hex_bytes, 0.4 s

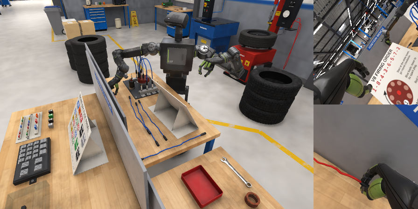R -344 739 1153, -2 100 -6, -89 -4 -45, 10, tips 16 34 124, 24 58 125, 7 60 125, -10 42 56, -22 41 51. L 305 497 1020, -45 84 -31, 88 48 4, 26, tips 15 -26 125, 24 -67 125, 6 -67 125, -10 -40 66, -22 -39 59. Base. Camera 1708, 0 59 81, 100 0 0

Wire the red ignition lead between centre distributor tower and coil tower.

81B80E33476785E4DCFFF8008008008008008008008008008008008008008008007ED68380F8BD6179E0BA7800800800800800800800800800800800800800800800800800800
